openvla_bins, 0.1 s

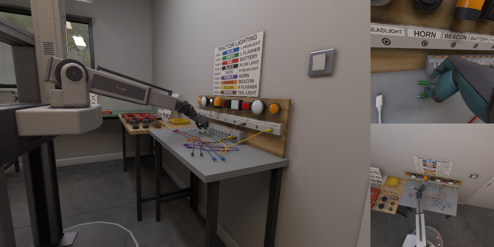R 128 30 1321, 13 76 63, 99 -6 -13, 10, tips 15 27 122, 15 68 123, 7 36 87, -9 31 78, -18 32 70. Base. Camera 1074, 2 -99 -17

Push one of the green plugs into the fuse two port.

131 132 133 128 121 127 12 128 130 128 128 126 128 128 128 128 128 128 128 128 128 128 128 128 128
